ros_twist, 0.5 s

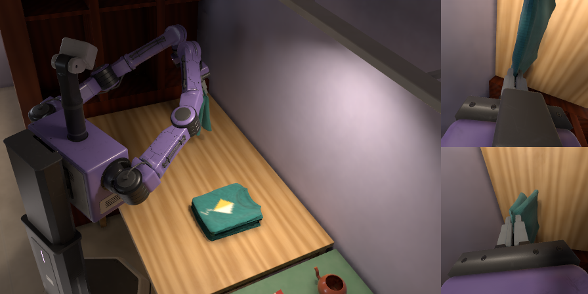R 640 -32 1099, 31 -14 -94, -87 37 -34, 8. L 700 103 1099, 31 -14 -94, -86 37 -34, 7. Base. Camera -555 -1061 2119, 61 46 -64, 65 -75 8

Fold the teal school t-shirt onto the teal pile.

right_twist: {linear: {x: 0.000, y: 0.000, z: 0.000}, angular: {x: 0.00, y: 0.00, z: 0.00}}
right_gripper: {position: 0.006}
left_twist: {linear: {x: 0.000, y: 0.000, z: 0.000}, angular: {x: 0.00, y: 0.00, z: 0.00}}
left_gripper: {position: 0.005}
cmd_vel: {linear: {x: 0.000, y: 0.000}, angular: {z: -0.043}}
